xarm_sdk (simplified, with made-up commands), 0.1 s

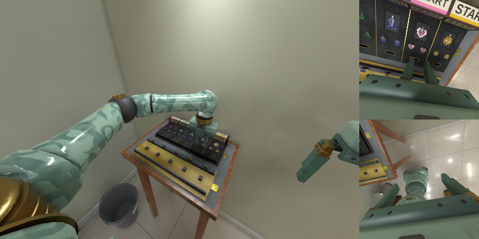R 418 -145 214, 0 0 -100, 0 -100 0, 110. L 565 180 37, 1 0 -100, 4 -100 0, 26. Base. Head 32 34. Camera 173 47 435, 70 45 -55, 54 -84 0
right.set_servo_cartesian([417.8, -145.3, 214.3, -180.0, 0.1, 0.0])
right.set_gripper_position(850)
left.set_servo_cartesian([564.9, 179.6, 37.4, 180.0, -0.3, 2.4])
left.set_gripper_position(197)
base.move(0.0, 0.0, 0.0)
head.move(32.4, 33.5)

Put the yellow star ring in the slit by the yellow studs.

right.set_servo_cartesian([417.5, -145.1, 214.4, -180.0, 0.0, 0.0])
left.set_servo_cartesian([522.6, 185.6, 37.8, 180.1, -0.1, 1.4])
